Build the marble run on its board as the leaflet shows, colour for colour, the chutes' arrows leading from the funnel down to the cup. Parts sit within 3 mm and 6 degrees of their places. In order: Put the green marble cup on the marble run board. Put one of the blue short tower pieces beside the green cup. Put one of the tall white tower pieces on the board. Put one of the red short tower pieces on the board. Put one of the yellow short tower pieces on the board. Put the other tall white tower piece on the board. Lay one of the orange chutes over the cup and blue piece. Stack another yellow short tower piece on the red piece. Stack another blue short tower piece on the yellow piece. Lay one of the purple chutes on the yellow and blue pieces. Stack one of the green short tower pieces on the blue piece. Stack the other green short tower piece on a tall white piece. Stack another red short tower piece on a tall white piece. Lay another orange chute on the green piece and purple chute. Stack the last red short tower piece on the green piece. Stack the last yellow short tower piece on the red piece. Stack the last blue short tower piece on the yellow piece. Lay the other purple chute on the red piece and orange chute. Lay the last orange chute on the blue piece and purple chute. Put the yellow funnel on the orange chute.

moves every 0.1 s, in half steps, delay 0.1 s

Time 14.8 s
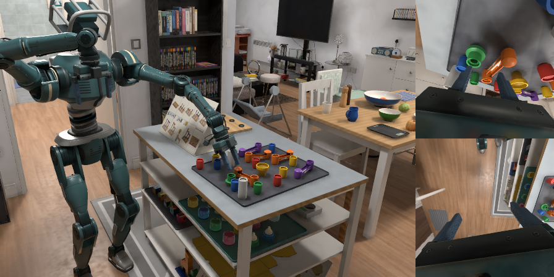C522 R400587561500600501569499573110e326545554 L533672600539587469561500579057e471600676

hold
hold
hold
L500500500
hold
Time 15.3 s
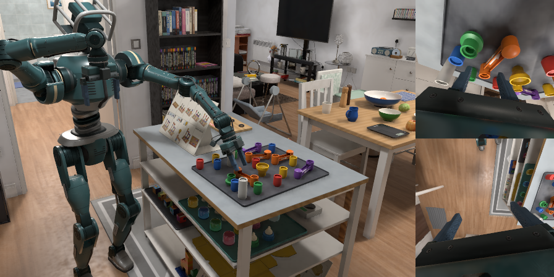C522 R406586558500600501568499574110e332545549 L538671599540587470560500580057e475600673

hold
hold
hold
hold
L485490492500506500500
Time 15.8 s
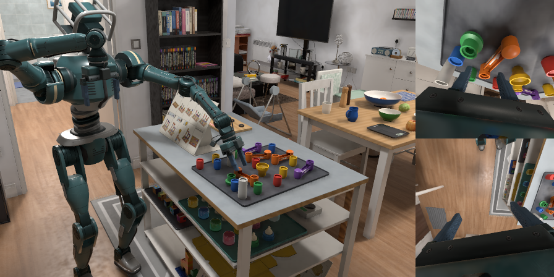C522 R406587558500600501568499574110e332545549 L538672599540587470560500580057e475600674

L469482483500510500500
L458482476500508500500
L454492475500506500500
L467508484
L487520494
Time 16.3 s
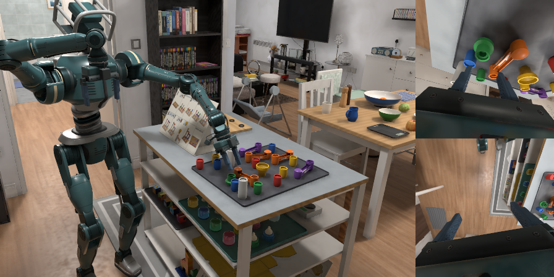C522 R406587558500600501568499574110e332545549 L529669594538587467565500576057e477598675

L497520497
hold
L500502500
hold
hold
L500516500
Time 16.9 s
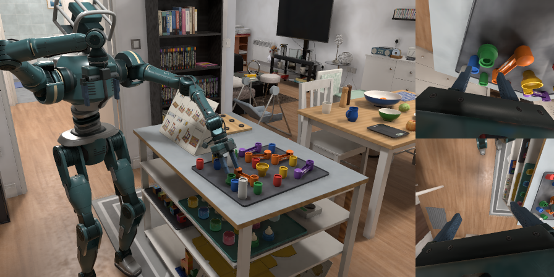C522 R406587558500600501568499574110e332545549 L528672593538587467565500576057e476599675

L498532501
L497540499
L499540498
L500532500
L500522500
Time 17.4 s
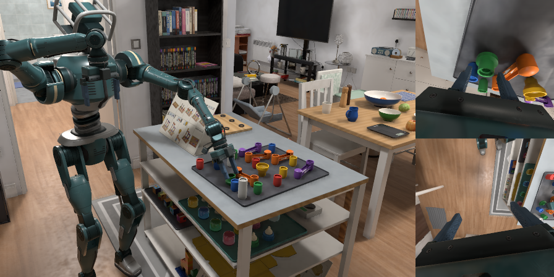C522 R406587558500600501568499574110e332545549 L528681593538587468565500576057e473605672

L500510500
hold
hold
L500500500500500500468
hold
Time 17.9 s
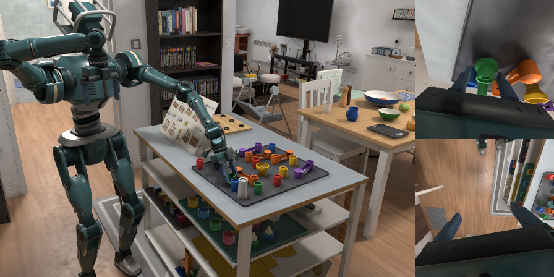C522 R406587558500600501568499574110e332545549 L528683593538587467565500576055e473606671

L500500500
hold
hold
hold
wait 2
L500478500e508480506
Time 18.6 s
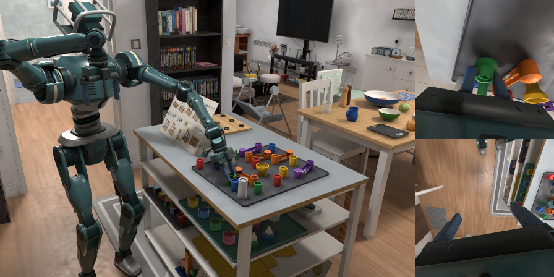C522 R406587558500600501568499574110e332545549 L528683593538587467565500576035e473606671

L501452504e518464515
L511430521501494504500e522454535
L522424545501488508500e525452551
L535442579501482508500e528462564
L546470605501478510500e522476577
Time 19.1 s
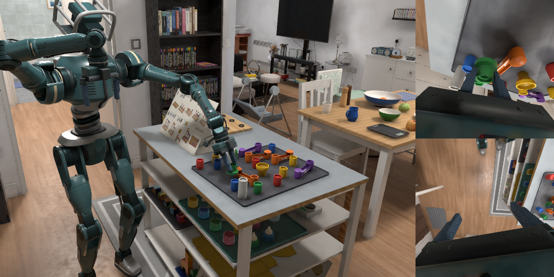C522 R406587558500600501568499574110e332545549 L531668600537588470560502580035e479595682

L552490617502474512500e514488578
L552496617500472513500e510494568
L550500616502470512500e505496559
L550502618502470512500e503498552
L551502620504466511500e500500544
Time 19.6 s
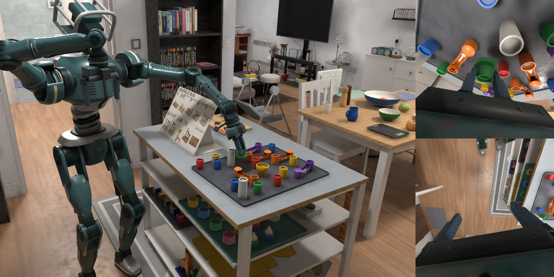C522 R406587558500600501568499574110e332545549 L545665632533592480537507592035e481593701

L548502619504464511500e498496537
L545500620503462509500
L540498624505462509500
L528500626505460509500
L518500629504458507500
